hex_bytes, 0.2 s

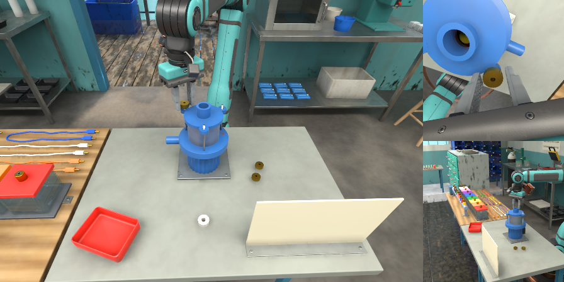R -71 360 568, 0 100 0, -79 0 -62, 35. Camera 582, 1 66 75, 100 -2 0

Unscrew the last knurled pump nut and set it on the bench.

7FA8017FA7EF7FDABEAE4
